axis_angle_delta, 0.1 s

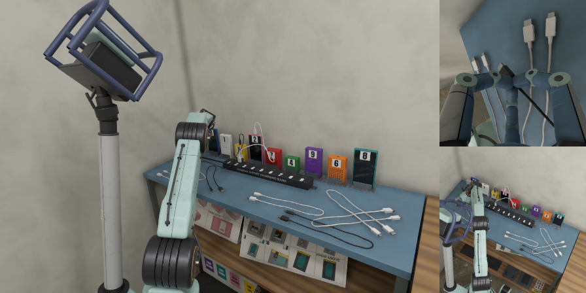R 436 476 41, -31 47 -82, 46 -69 -57, 2, tips 0 -8 131, 9 4 132, -9 4 132. Base. Camera -293 -459 527, 69 64 -34, 65 -75 -11

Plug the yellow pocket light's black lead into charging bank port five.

position: 0.1 -0.2 1.6; rotation: -0.05 -0.99 0.16 1.5; gripper: 0.0; thumb: 0.0 0.1 0.0; index: -0.4 -0.1 -0.3; middle: 0.4 -0.1 -0.2
base: 0.0 0.0 0.0
